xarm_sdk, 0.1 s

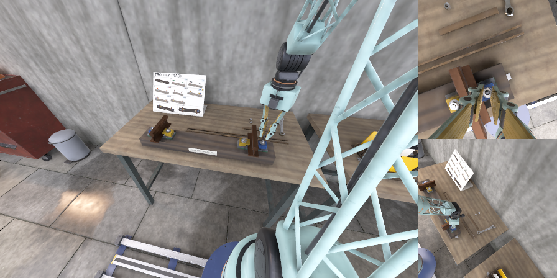R 472 -271 153, 1 -1 -100, -86 -51 0, 18. Base. Head -20 42. Camera 59 182 597, 70 -25 -66, -34 -94 0
arm.set_servo_cartesian([472.3, -271.4, 152.8, -179.9, -0.6, -59.6])
arm.set_gripper_position(86)
base.move(0.0, 0.0, 0.0)
head.move(-19.7, 41.7)

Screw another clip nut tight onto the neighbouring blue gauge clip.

arm.set_servo_cartesian([465.5, -263.6, 154.8, -179.8, 0.1, -50.6])
arm.set_gripper_position(0)
base.move(-0.1, -0.1, 0.0)
